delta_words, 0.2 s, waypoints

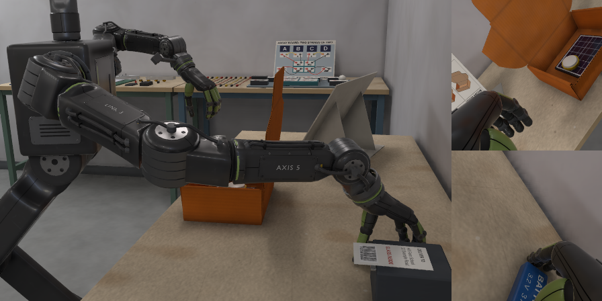R 291 420 830, 0 100 1, 94 0 34, 96, tips 15 -12 123, 21 105 125, 4 107 125, -13 107 122, -28 102 104. L -82 257 1431, 1 100 0, -84 0 54, 46, tips 15 -16 124, 21 -77 125, 4 -77 125, -13 -77 121, -28 -80 110. Base. Camera 434, -1 25 97, 100 2 0

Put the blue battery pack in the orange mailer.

R right 0 tipaway 0 close 19t500514502i500488501m500487500r500488500l500490504 L right 0 tipaway 0 close 1t500501500i500499500m500501500r500501500l500499499 B500501500
